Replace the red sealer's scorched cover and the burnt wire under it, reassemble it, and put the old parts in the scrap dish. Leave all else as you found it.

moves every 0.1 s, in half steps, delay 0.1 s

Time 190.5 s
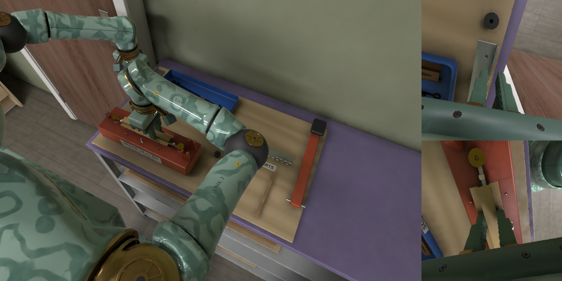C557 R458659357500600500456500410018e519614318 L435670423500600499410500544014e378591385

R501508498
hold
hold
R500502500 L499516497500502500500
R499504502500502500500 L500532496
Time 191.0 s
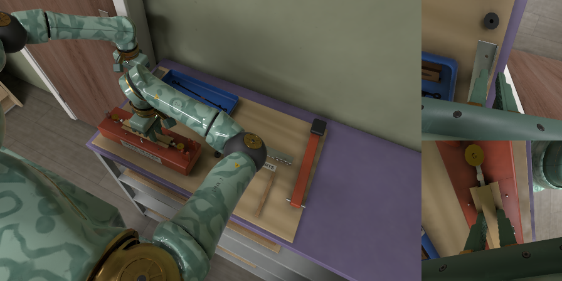C557 R458660357500600500456500410018e519615318 L435671423500600499411500545014e378592385

R499508502 L501534498
R500508500 L501526498
R501508498e502496501 L501514498
Re504492502
Le503492499
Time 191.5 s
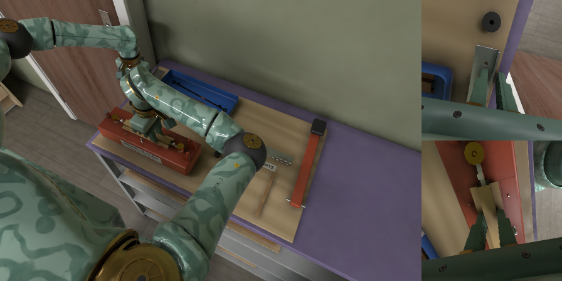C557 R458661358500600500455500411018e519615318 L435677422500600499411500545014e379596385

hold
hold
L498500499500502500486
hold
hold
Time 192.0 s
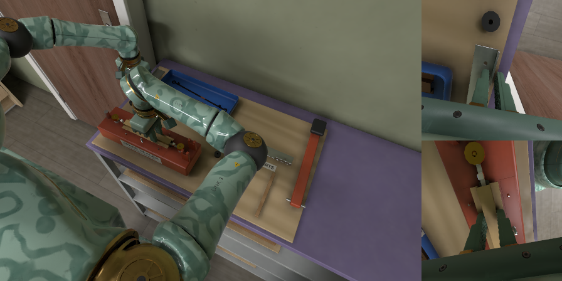C557 R458661358500600500455500411018e519614318 L435677423500600499411500546002e379595385

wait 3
R499486497
R499468497
R500464500
R500478500
R500506500
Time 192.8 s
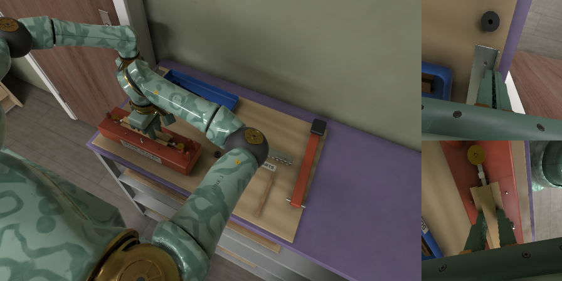C557 R458656357500600500455500411018e519611319 L435677423500600499411500546002e379595385

R501526498
R501522498
hold
R498500499
hold
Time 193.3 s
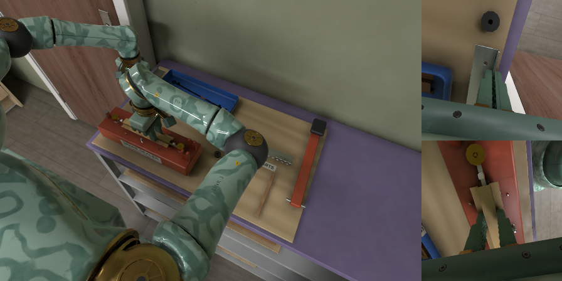C557 R458659357500600500455500411018e519613318 L435677423500600499411500546002e379595385

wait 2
R501502498
R501504498
R501508498
R500510500
R500510500
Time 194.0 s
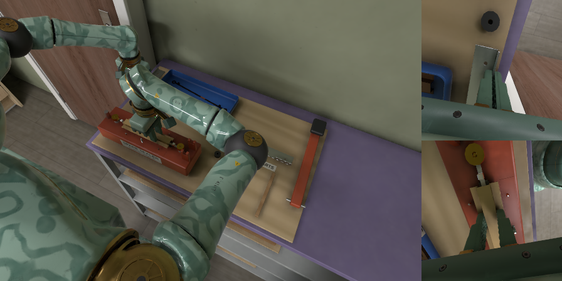C557 R458661357500600500455500411018e519614318 L435677423500600499411500546002e379595385

R498506499
hold
hold
R501500498
hold
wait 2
